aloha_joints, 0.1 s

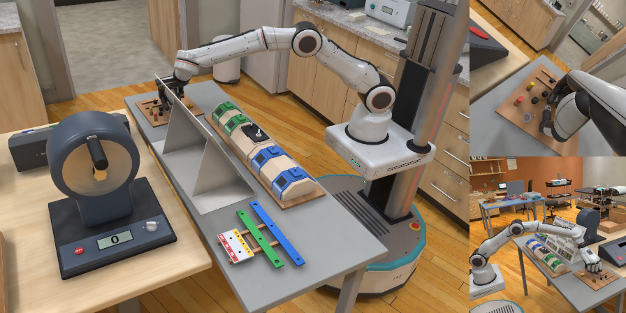R joints 22 49 58 -55 66 56, 751 -392 6, 1 1 -100, 17 -98 -1, 6, tips 24 47 154, 25 87 156, 9 61 105, -14 57 94, -31 56 85. Torso joints 321. Base. Camera 1107 1013 825, -34 -73 -59, -91 41 2
[0.393, 0.854, 1.020, -0.957, 1.155, 0.979, 0.04, 0.024, 0.047, 0.154, 0.025, 0.087, 0.156, 0.009, 0.061, 0.105, -0.014, 0.057, 0.094, -0.031, 0.056, 0.085, 0.321, 0.000, 0.000, 0.000]

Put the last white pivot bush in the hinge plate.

[0.393, 0.856, 1.020, -0.956, 1.156, 0.978, 0.01, 0.024, 0.052, 0.154, 0.025, 0.083, 0.156, 0.009, 0.062, 0.105, -0.014, 0.057, 0.094, -0.030, 0.056, 0.085, 0.320, 0.000, 0.000, 0.000]
